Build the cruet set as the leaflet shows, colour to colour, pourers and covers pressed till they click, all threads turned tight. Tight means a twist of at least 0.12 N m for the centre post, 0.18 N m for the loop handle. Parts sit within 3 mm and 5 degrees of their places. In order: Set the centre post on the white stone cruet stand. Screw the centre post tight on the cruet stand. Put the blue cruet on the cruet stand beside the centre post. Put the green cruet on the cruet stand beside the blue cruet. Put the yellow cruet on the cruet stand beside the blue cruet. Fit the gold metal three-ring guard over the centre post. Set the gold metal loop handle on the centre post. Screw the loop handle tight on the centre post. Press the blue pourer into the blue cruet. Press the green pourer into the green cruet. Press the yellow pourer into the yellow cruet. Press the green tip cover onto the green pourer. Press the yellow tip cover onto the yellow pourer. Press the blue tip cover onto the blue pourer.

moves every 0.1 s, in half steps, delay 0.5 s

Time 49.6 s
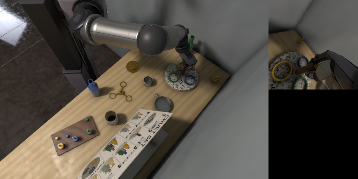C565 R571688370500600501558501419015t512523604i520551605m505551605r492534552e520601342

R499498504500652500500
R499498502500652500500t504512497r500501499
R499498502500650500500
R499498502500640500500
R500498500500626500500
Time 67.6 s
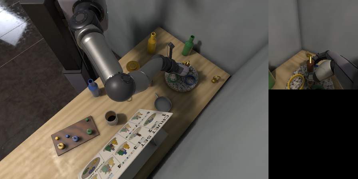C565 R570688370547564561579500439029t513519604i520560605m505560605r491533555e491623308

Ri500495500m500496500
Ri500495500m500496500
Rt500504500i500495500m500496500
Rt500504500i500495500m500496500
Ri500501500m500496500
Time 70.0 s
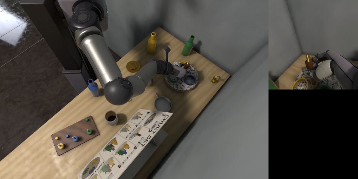C565 R570688370560553560570500429015t511527604i521553605m504554605r491535548e494626309

R497500503498530499500
R495500502500522500500
hold
hold
hold
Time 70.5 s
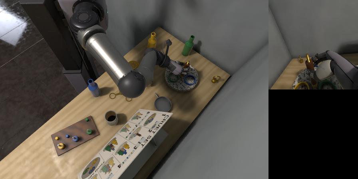C565 R570688370576553537543500410015t510527603i521554606m504555605r491536548e505629317

Ri495480491
hold
hold
Rt506524489i501484494m502485493
R496500500t502509498i503494499m501496499
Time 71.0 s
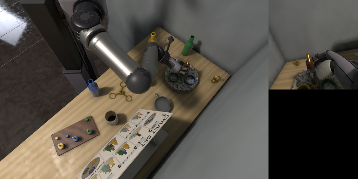C565 R570689370580553527532500405014t512527604i522553606m502555605r491536547e507631320

Rt501500500i501501500m500501500
Rt500499500i500502500m499503500
Rt500498500i499503500m499504500
Rt500497500i500504500m499505500
Rt500492500i501507500m501506500r500499504
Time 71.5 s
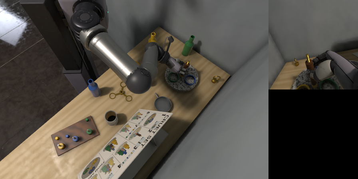C565 R570689370580553527532500405016t511526604i517554606m502554605r491536547e507631320

Rt501493500i502505499m503504500r500497505
Ri503503499r500498505
Rt501498500i502500500m503500500r500499504
Rr500500504
Rm501500500
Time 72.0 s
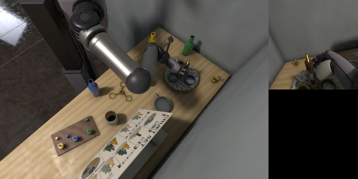C565 R569689370580553527532500405026t512521604i517560606m501560605r491536547e507631320

hold
hold
hold
R499498502500498500500
R499498502500492500500t500501500
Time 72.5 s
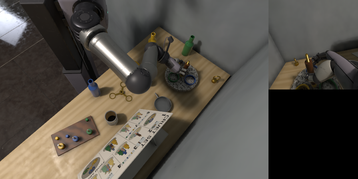C565 R569689370580553527532500405033t513516604i519562606m505562605r491534555e507631320

R500498500500482500500t500500501i500499500
R501500498500472500500t500504500i500497500m500498500
R501500496500462500500t500501500i500499500m500499500
R501498496500458500500
R501498496498454499500
R501498496498454499500
R501498496500456500500i500499500
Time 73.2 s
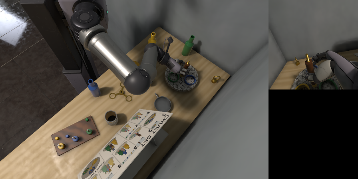C565 R570689370578553533539500408032t513517605i519561606m505562605r491534555e505630317

R503498499500460500500t500501500m500499500
R501500498500468500500
hold
R500500500500490500500
R499498502
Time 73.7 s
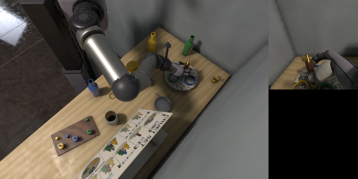C565 R570688370565553554564500423031t513518604i520561606m505561605r491534555e495627310

R499498502500498500500t500503500i500495500m500496500
Rt500504500i500494500
Rt500504500i500494500m500495500
Rt500504500i500494500m500495500
Rt500504500i500499499m500495500
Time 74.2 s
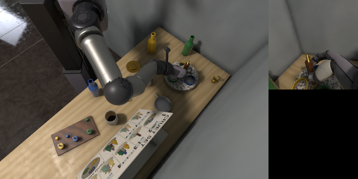C565 R570689370556553563575500433029t513518604i519560606m505560605r491534555e491626308

Rm500501500
Rt500506498i500494498m500497498
Rt502519493i498486496m499490495r500500498
Rt503530486i497480493m499483492
Rt504532485i497480492m499483492r500500498
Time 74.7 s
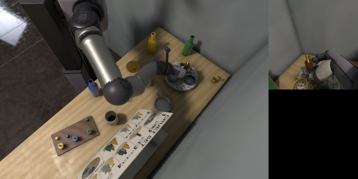C565 R570689369556553563575500434019t513523604i520554606m505554606r491534555e491626308

Rr500500498
Rr500500498
Rt504532484r500500498
Rr500500498
hold
R497498501500506500500i494481492r500501498
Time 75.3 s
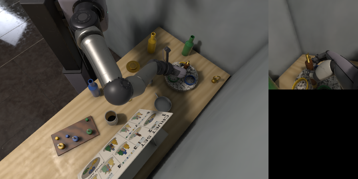C565 R570689370556553563575500434015t513525604i521552605m504553604r491534553e491626308

R497498503500512500500
R495498502500522500500
R494500504500530500500r500501498
R494500504500538500500
R494500504500544500500
R493500506500548500500
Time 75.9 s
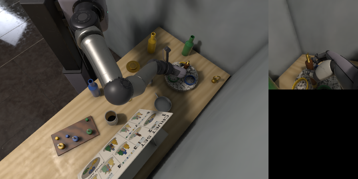C565 R570688370557553562573500432015t512526604i520552605m504553604r491535549e492626308

R494502504500548500500t507529486i497479491m500481491
R494502504500544500500
R495502502500538500500e539520534
R499498504498528499500t507528486i491478489m503481490
R499498504499520497500
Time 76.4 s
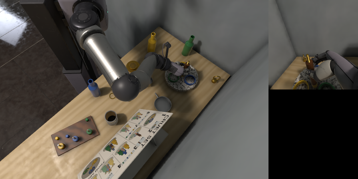C565 R570688370571553547555500417014t510527603i520553606m504555605r491536548e499627313

Rt508529486i490477488
hold
hold
R501500503500502500500
hold
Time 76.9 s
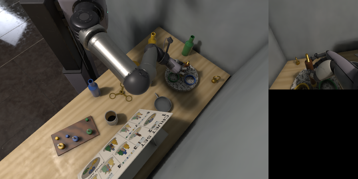C565 R569688370579554529534500406013t510527603i524553606m499553605r491536547e507630319

hold
Rt507523491i495481492
Rt502508498i498493498m502495498
Rt500499500i500501500m500501500
Rt500498500i501502500m499503500
Rt500497500i501503500m499504500
Rt500496500i500504499m498504500
Rt502492501i499508499m502509501r500499503
Ri498506499m504506501r500498505
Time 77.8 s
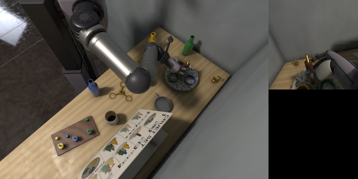C565 R569688370580553527532500405014t510526603i521554606m499552604r491536547e507630320

Rt502495501m505504501r500498506
Ri499500500m504501500r500499505
Rm503500500
R499500502t501500500
Rm502500500
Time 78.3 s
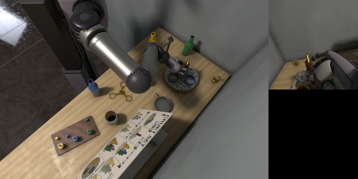C565 R570688370580553527532500405028t511520604i521561605m499560605r491535549e508631320

hold
hold
R488490498r500500501
R475482493
R454468485500498500500
R443458474499496502500t500499500i500501500m500502500
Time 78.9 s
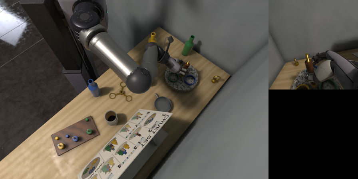C565 R570689370580553527532500405033t512516604i520562605m505562605r491534555e508631320

R451448456499488504500
R467442436497478507500t500497500i500503500m500503500
R490438413494470511500
R506436400493464512500t500497500i500503500m500502500
R513438398494464511500
R512440406495466509500m500501500
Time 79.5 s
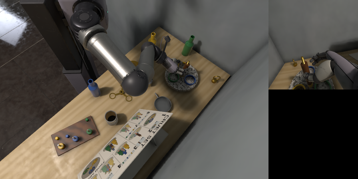C565 R563684367580554528533500406034t512516604i520563605m506563605r491534556e500627313

R506450427496474505500
R503462448
R501476470
R501488485500496500500
hold
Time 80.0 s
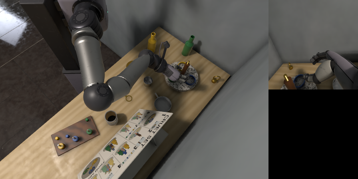C565 R561673349568561541552500414041t512513604i520566605m506566606r491534556e467625301

hold
hold
hold
hold
B496503494
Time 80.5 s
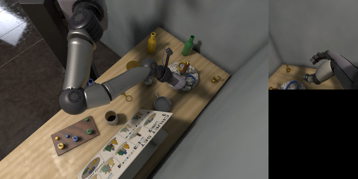C565 R562667341563563546560500420041t512513604i520566605m506566606r491534556e457628301

B489509482
B480516469
R491494507498500499500 B472522458
B466528448
B461533439
B457537431
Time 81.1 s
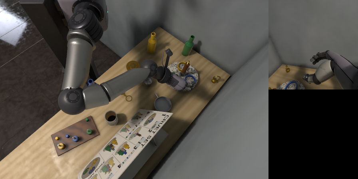C565 R559667339563563545558501418041t512513604i520566605m506566606r491534556e452628302

B454540426
B453542423
B452542422
B453541423
B455539427
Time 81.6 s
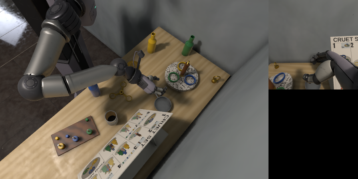C565 R523667333571563531540500408041t512513604i520566605m506566606r491534556e412628318

B458536433
B463532441
B468527450
B475520460
B483514472
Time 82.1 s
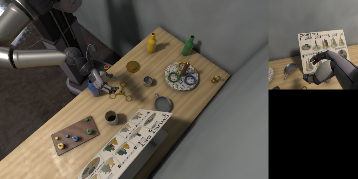C565 R474666337577563510513500401041t512513604i520566605m506566606r491534556e364628353

B491507485
hold
hold
R503500499
hold
